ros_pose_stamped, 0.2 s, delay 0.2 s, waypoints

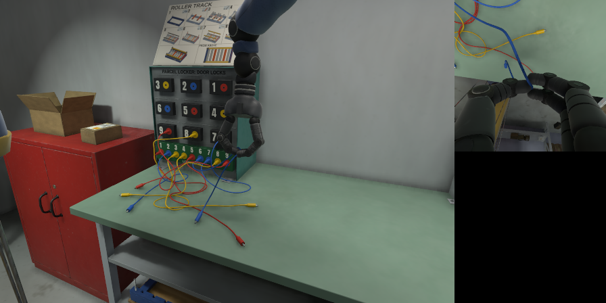R 645 -333 210, -20 -1 -98, 11 -99 -1, 0, tips 0 -9 158, 15 4 159, -15 6 160. Base. Camera -42 -608 464, 86 40 -31, 42 -91 1
pose: {position: {x: 0.6453, y: -0.3332, z: 0.2100}, orientation: {x: 0.993, y: 0.058, z: -0.098, w: 0.001}}
gripper: {position: 0.0000}
thumb: {thumb_x: 0.0000, thumb_y: -0.0092, thumb_z: 0.1581}
index: {index_x: 0.0152, index_y: 0.0041, index_z: 0.1589}
middle: {middle_x: -0.0152, middle_y: 0.0057, middle_z: 0.1600}
base: {forward: 0.0000, left: 0.0000, turn_left: 0.000}

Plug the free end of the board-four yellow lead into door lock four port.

pose: {position: {x: 0.6662, y: -0.3786, z: 0.1500}, orientation: {x: 0.994, y: 0.055, z: -0.099, w: 0.003}}
thumb: {thumb_x: 0.0000, thumb_y: -0.0041, thumb_z: 0.1550}
index: {index_x: 0.0152, index_y: 0.0017, index_z: 0.1575}
middle: {middle_x: -0.0152, middle_y: 0.0005, middle_z: 0.1576}
